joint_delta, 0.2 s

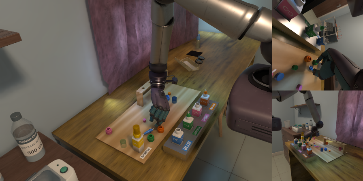R joints -7 65 -19 98 -120 -71 -37, 425 77 59, 24 45 -86, -88 47 0, 12, tips 15 28 124, 15 66 125, 6 44 74, -10 41 66, -21 40 59. Torso joints 762. Base. Camera 61 619 635, 53 -65 -54, -81 -58 -9

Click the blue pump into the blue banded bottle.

R478508502478489501521499t500500500i500499500m500500500r500499500l500499501
